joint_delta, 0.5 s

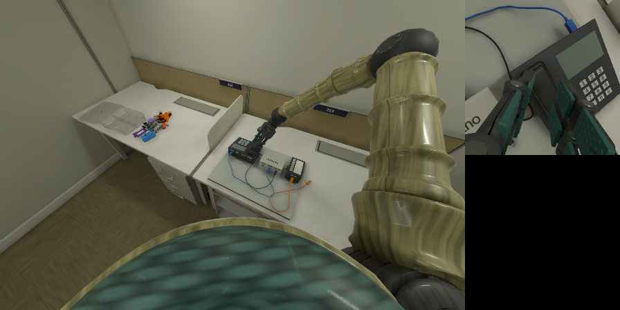R joints 114 31 20 90 -15 -31 80, 794 -259 179, 4 41 -91, 100 6 7, 28. Torso joints 804. Camera 126 -11 897, 63 -8 -77, -13 -99 0

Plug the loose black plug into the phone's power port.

R504467455466346448335500
